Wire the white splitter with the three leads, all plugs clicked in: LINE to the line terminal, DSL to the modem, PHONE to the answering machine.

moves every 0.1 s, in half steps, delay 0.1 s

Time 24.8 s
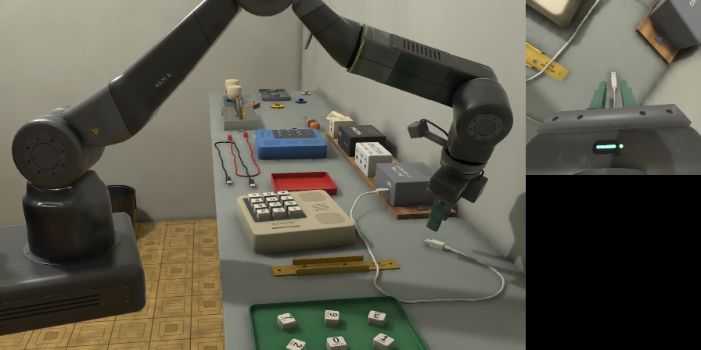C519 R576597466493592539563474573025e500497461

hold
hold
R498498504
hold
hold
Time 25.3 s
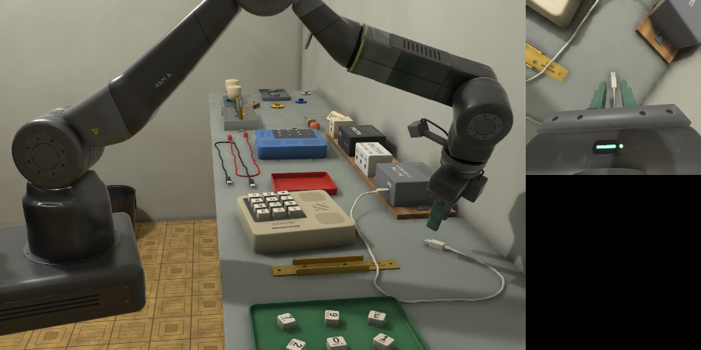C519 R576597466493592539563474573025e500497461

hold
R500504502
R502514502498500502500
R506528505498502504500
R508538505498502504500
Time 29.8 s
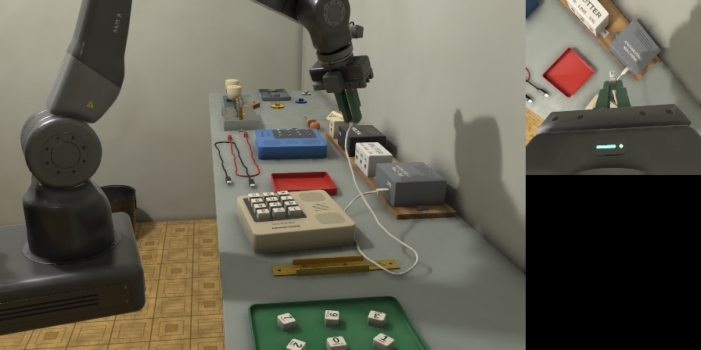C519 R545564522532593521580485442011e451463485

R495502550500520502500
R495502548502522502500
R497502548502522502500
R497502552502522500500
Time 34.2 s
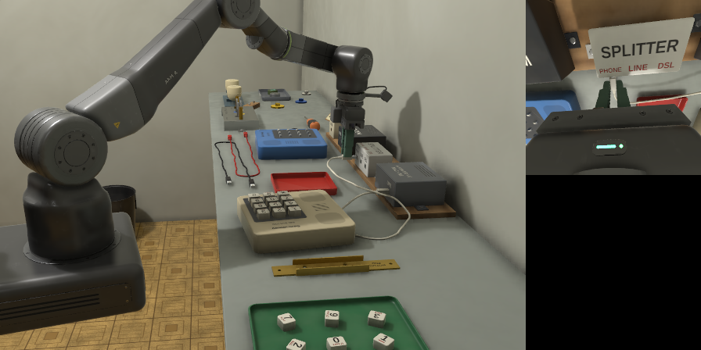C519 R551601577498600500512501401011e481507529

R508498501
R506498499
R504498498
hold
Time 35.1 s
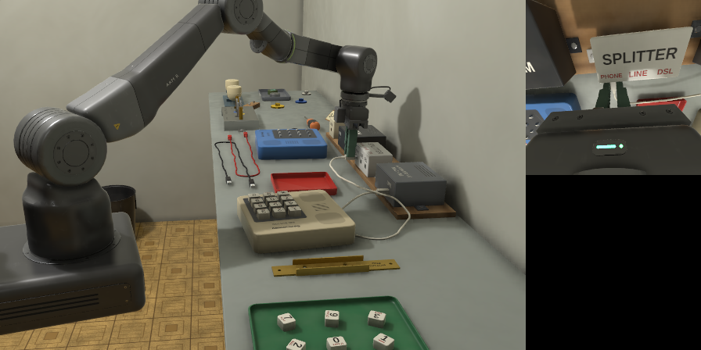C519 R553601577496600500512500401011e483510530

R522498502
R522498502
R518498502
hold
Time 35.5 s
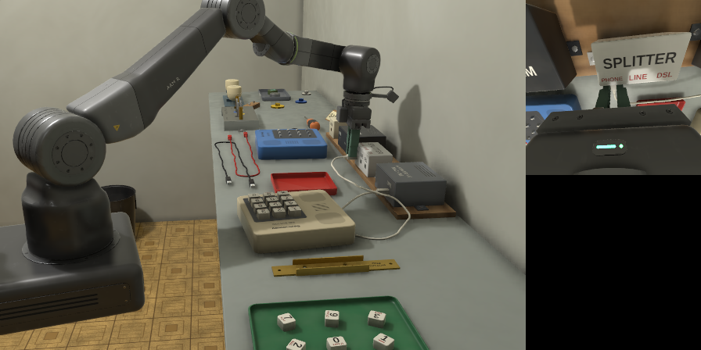C519 R554601577495600499512500401011e484512530

hold
hold
R510498499
R506498499
R500498498
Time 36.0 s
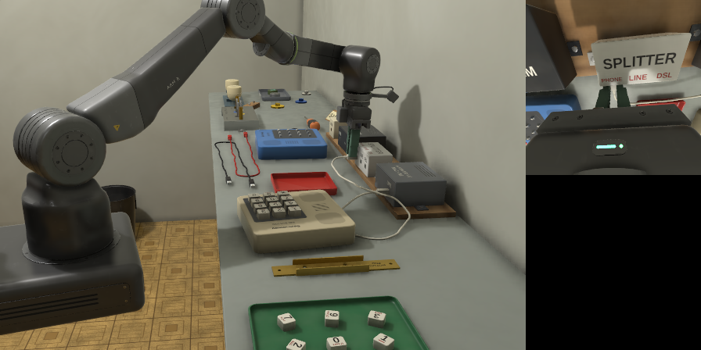C519 R554601577496600500512500401011e483511530

R496498498
R496498498
hold
hold
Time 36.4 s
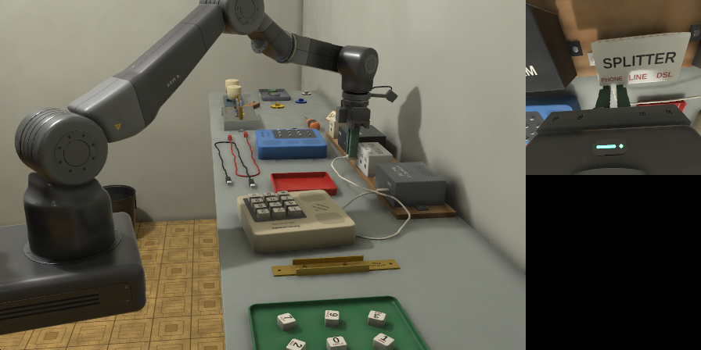C519 R554601577498600500512501401011e483509529

hold
R496498498500500500511
hold
hold
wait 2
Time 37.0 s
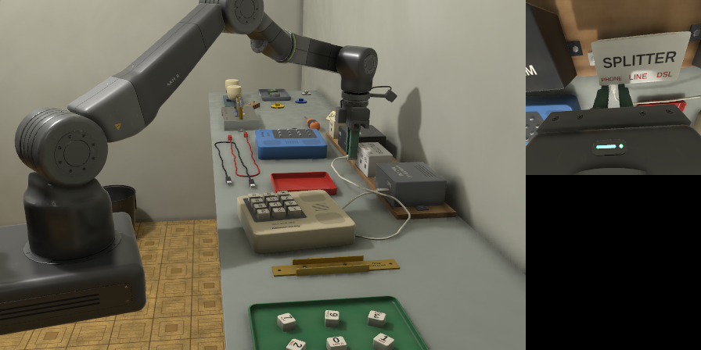C519 R553601577498600500512500401022e482509530

hold
R498496496
R496488496
R494476497500500500505
R488458497500500498500
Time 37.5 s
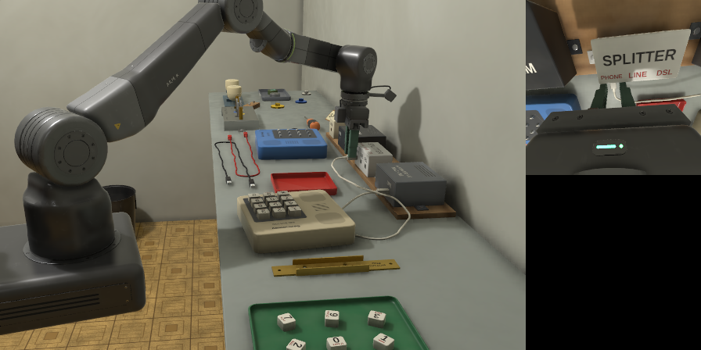C519 R553599577498600500512500401022e481508529

R483440494500500496510
R481424488501500494500
R484422476501500494506
R494436457501500494500
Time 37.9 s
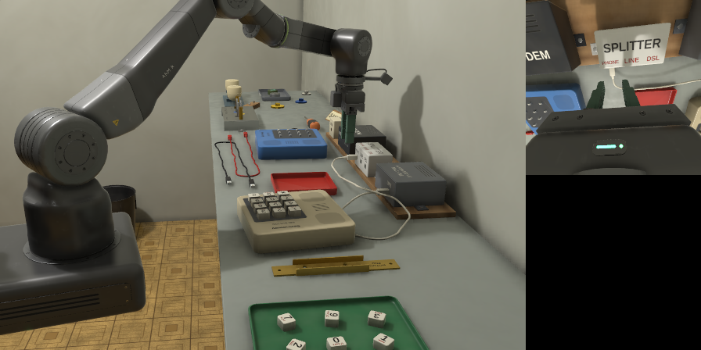C519 R550586575501600500512500401038e476497525

R507458436501500492506
R521480418501500492500
R528492404501500490505
R532500401501500490500
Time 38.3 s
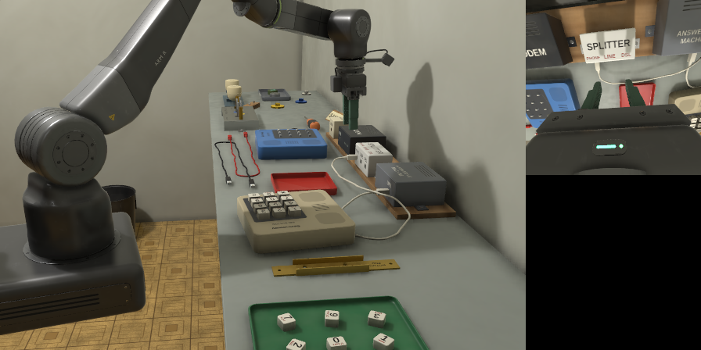C519 R552579561507600501512500401049e474487515

R533500399501498490505
R533502399501498490500
R530502401501500490506
R530502401501500492500
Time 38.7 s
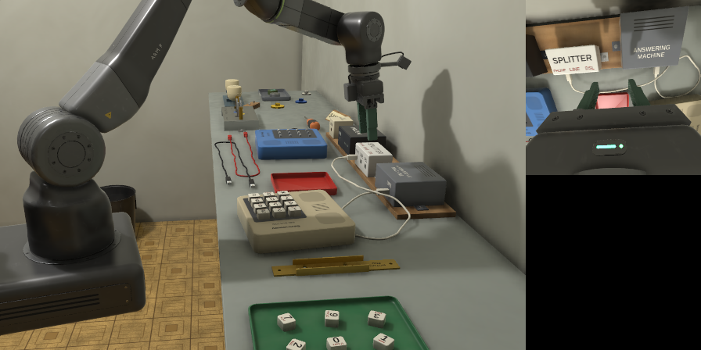C519 R560580540514599502513501401060e474482504

R532500401499500490505
R532502401499500490500
R530500405501500490504
R527500414501500492500
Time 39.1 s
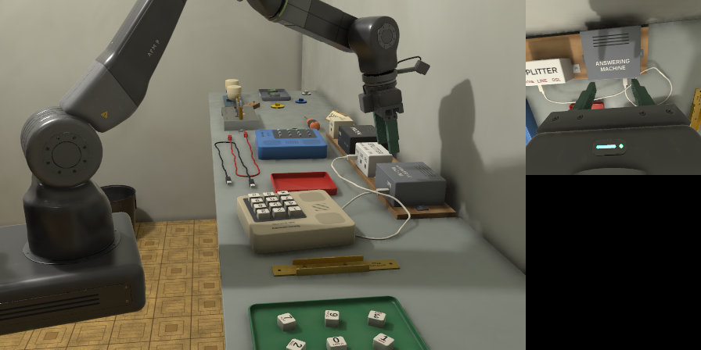C519 R566580521520598503513500401065e476480497

R521500430501500494500
R515500453499500494500
R509500471
R503498486
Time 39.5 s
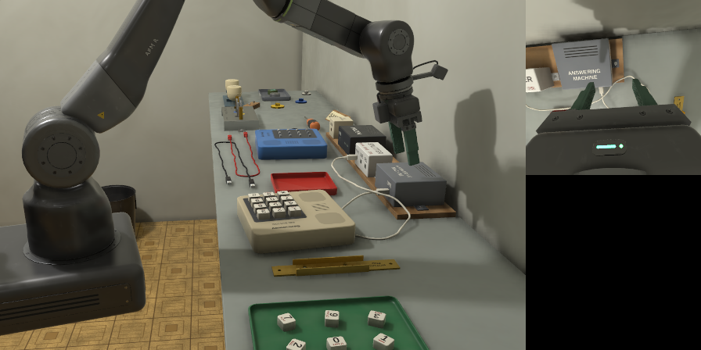C519 R571581506525597503513500401069e477478490

hold
hold
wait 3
R498500502
hold
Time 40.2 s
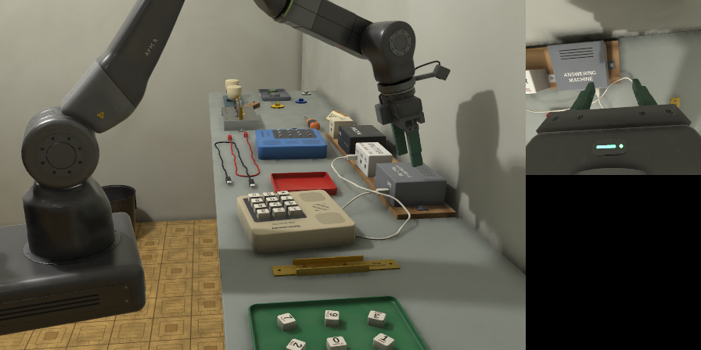C519 R572580505525597503513499401069e477478489

hold
hold
B500502500
B500508500
B501516500
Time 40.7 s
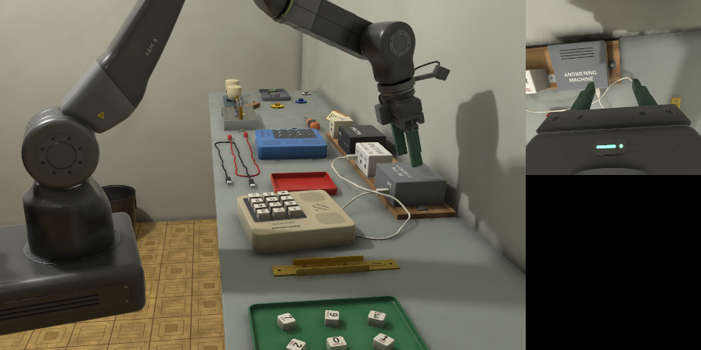C519 R572581505525597503513499401069e477478490

B502525500
B502533500
B502541501
R496498502 B502548501
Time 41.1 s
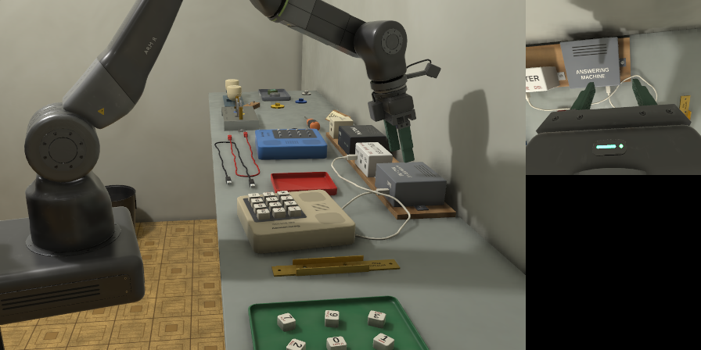C519 R568581516525597503513499401069e473478503

B503554500
B504559500
B504563500
B504567501
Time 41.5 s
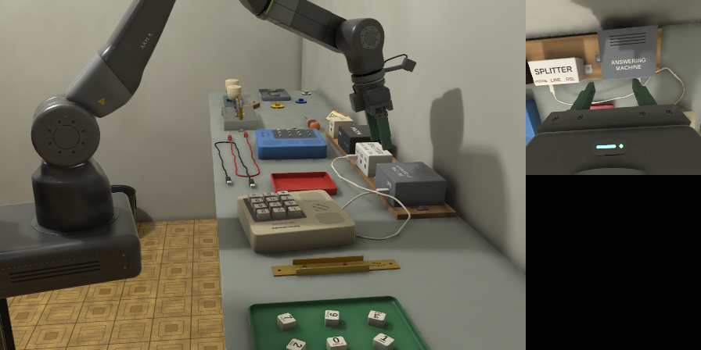C519 R562581540525597503514499401069e466478527

B504569501
B504571501
B504571500
B504570500
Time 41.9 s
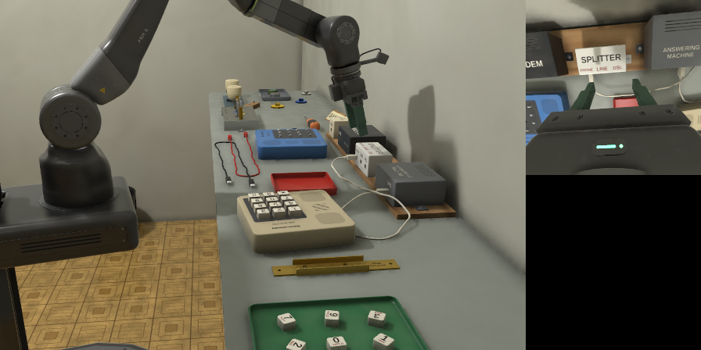C519 R553581569525597503514499401069e458478557

B503568500
B503565501
B503562501
B504557501
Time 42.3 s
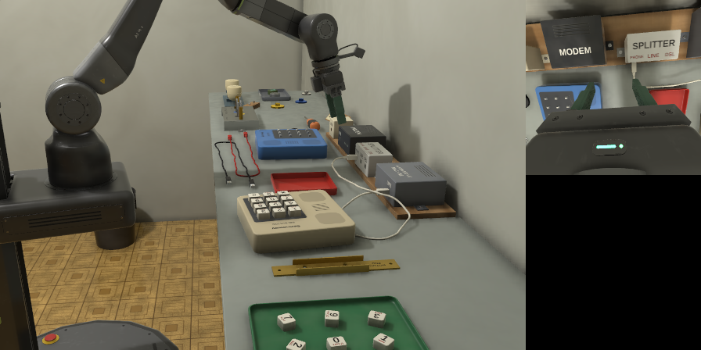C519 R544581597526597503514499401069e449478584

B503551500
B503544500
B502537500
B502529500
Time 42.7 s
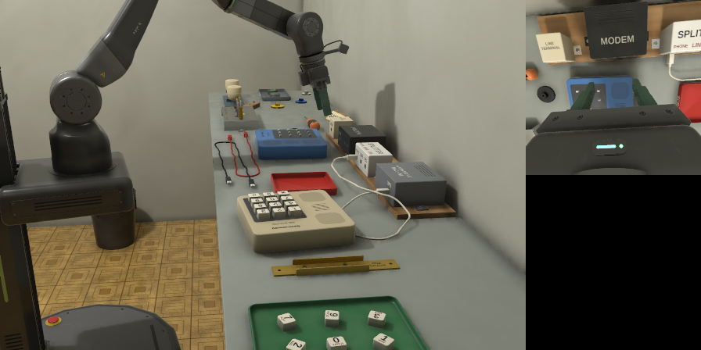C519 R538581618526597503514499401069e444478603

B501521500
B500512500
hold
hold
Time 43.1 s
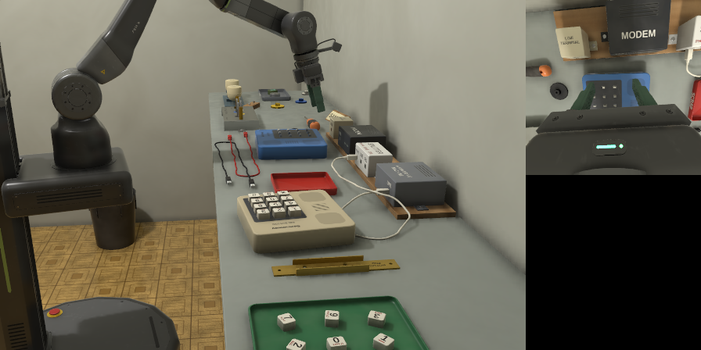C519 R536581625526597503514499401069e442478609

hold
hold
hold
R502508500
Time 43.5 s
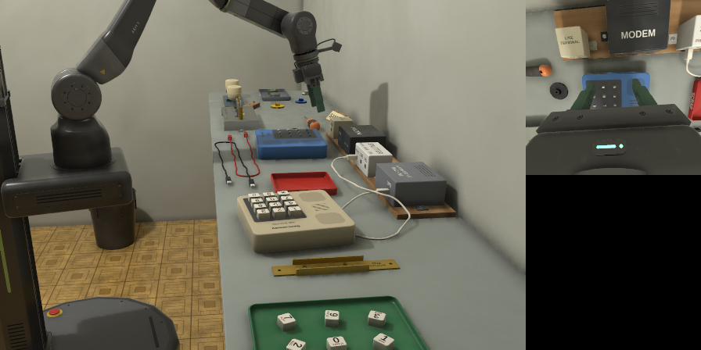C519 R536581625525597503514499401069e442478609

R508520499
R518542500
R524560501502502500500
R528570501
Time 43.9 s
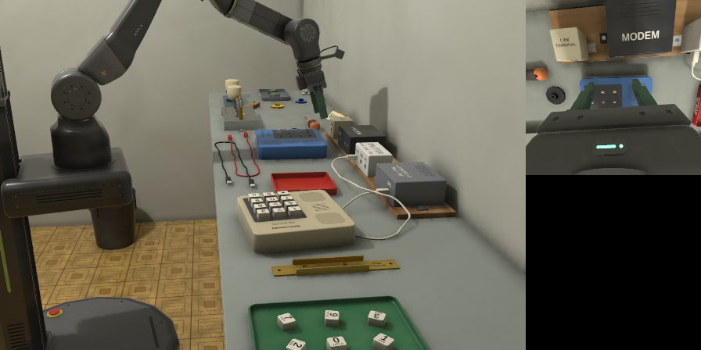C519 R540589625525597503513500401069e448483610

R528568501
R520560502
R512546501
R500528500
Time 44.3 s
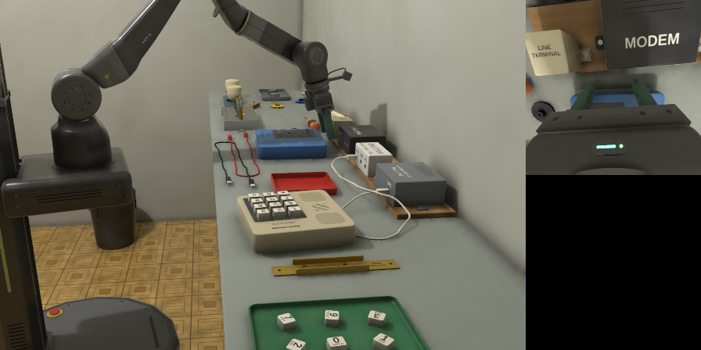C519 R545602626525597503513500401069e456492612

R490516497
R480506496
R474500497
R470498497
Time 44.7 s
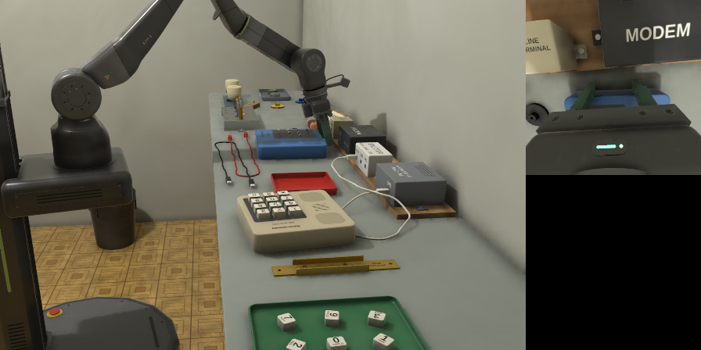C519 R542605625526597504513500401069e455491612

R468500497
R468502495
R470502497
R478502498
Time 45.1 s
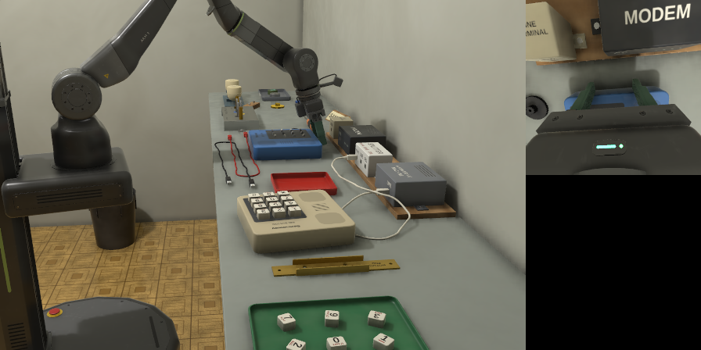C519 R538604624527596504513500401069e452488612

hold
hold
hold
R492492499
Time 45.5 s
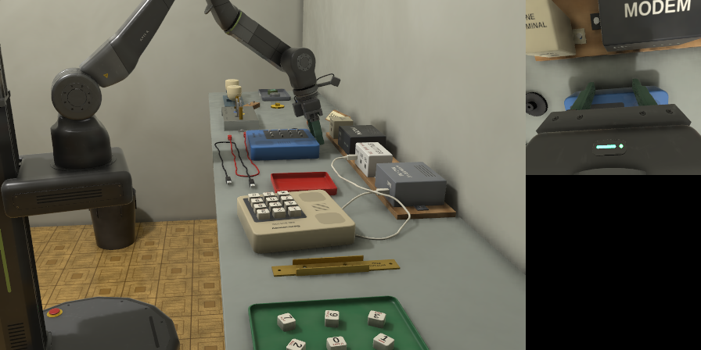C519 R537604624526596504513500401069e452488612

R492478499
R492448499
R492426501500498500500
R483422506500492498500
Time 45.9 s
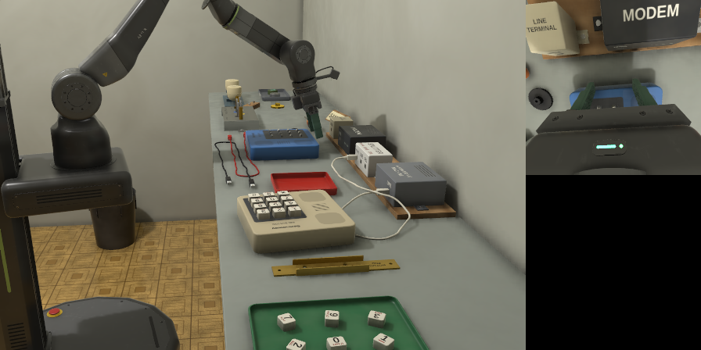C519 R535595624526597504514500401069e447483610

R474430513500484498494
R461446522500476498500
R453466527500468498489
R450482531500464496500
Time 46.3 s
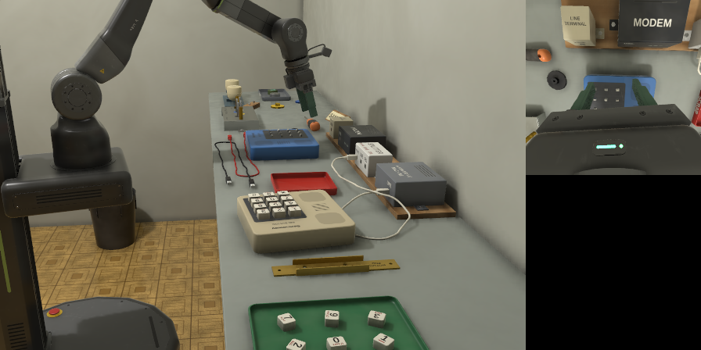C519 R528583629526596508530500405069e437475609

R448492533500462496483
R448496533500462496500
R448498533500462498495
R446498532500462498500
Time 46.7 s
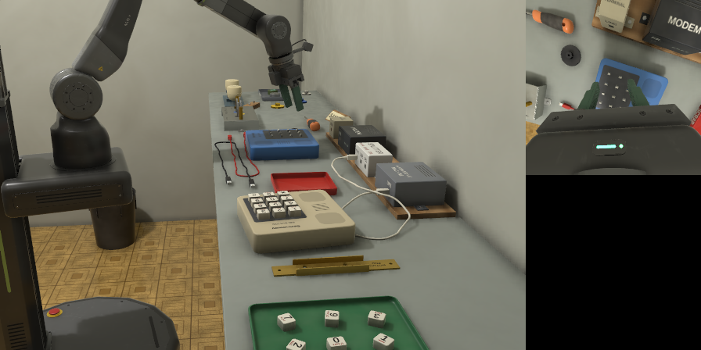C519 R517582636526595516556499417047e430471609

R446498532502462496495
R446498532502460496500
R446498530500460496495
R446498532500462496500
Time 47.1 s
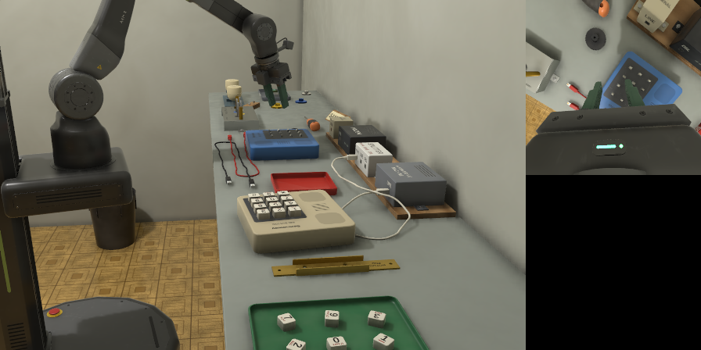C519 R506582643523595524577497437037e424467609

R446498532500462498494
R446500532500462498500
R448502531502462496496
R448508531502462496500
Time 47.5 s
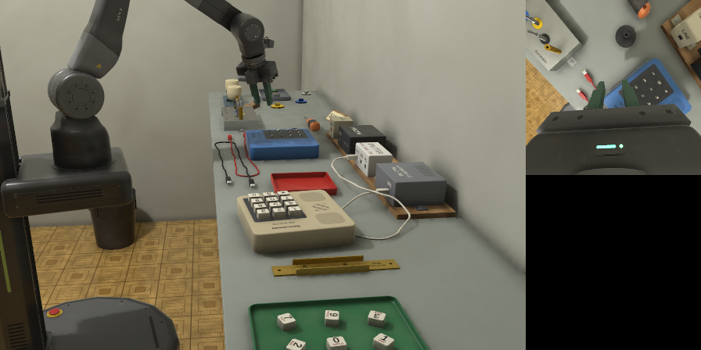C519 R494583650517594530592495461027e419465609

R450512531500462496497
R452524531500462496500
R456534531500462498500
R465544526500466498500
